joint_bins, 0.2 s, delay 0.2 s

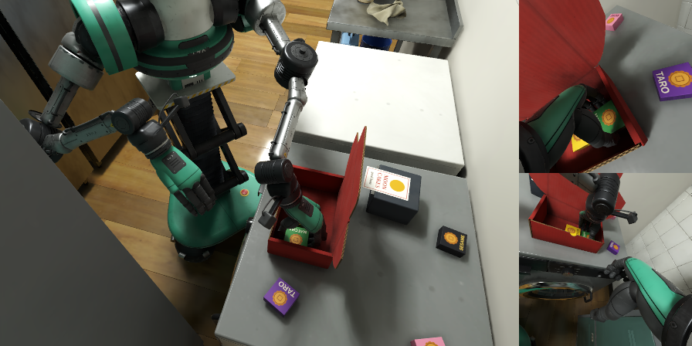R joints 25 54 -16 133 51 -84 33, 434 -193 128, -2 8 -100, 97 24 0, 78, tips 15 0 125, 21 93 125, 4 93 126, -13 94 121, -27 94 108. L joints 80 -3 -83 48 43 -81 94, 630 -31 22, -4 -14 -99, -78 -61 12, 59, tips 16 -6 124, 21 -80 126, 4 -79 125, -13 -77 122, -27 -91 108. Torso joints 269. Base. Camera 846 -299 720, -50 35 -79, 57 82 0

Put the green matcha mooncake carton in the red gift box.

128 128 128 128 128 128 128 207 128 128 128 128 128 128 128 128 128 128 128 128 128 128 128 128 128 128 128 128 128 128 185 128 126 128 128 128 128 128 126 128 128 128 128 128 129 128 128 128 128 128
